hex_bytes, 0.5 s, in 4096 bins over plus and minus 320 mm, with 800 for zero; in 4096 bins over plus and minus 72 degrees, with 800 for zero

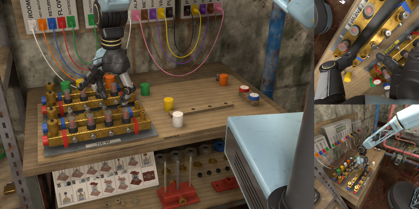R -153 507 985, -5 100 3, -82 -6 57, 56, tips 0 -41 176, 30 121 160, 0 38 178, -30 121 160. Camera 630, -1 48 88, 100 2 0

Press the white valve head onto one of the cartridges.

5F15397D78007ABD7C9968008078008008097F58008008008008077FB
